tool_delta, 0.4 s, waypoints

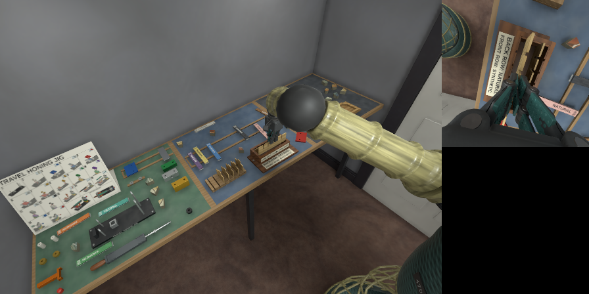R 182 836 862, 0 100 0, -53 0 85, 3. Base. Camera 954, -8 71 70, 99 11 0

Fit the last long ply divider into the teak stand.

R501501518500500500497 B500500500
